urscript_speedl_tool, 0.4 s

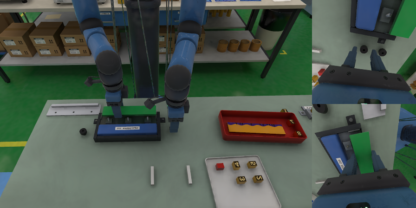R -149 578 493, -1 100 0, -2 0 100, 44. L 62 585 428, 0 100 0, -2 0 100, 42. Base. Camera 631, 0 74 67, 100 0 0

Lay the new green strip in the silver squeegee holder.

speedl(in_tool([0.010, 0.000, 0.025, 0.01, -0.02, -0.02]), a=5) # right
rq_move(162) # right
speedl(in_tool([-0.001, 0.001, 0.001, 0.00, 0.00, 0.00]), a=5) # left
rq_move(141) # left
set_base([0.000, 0.000, 0.000])
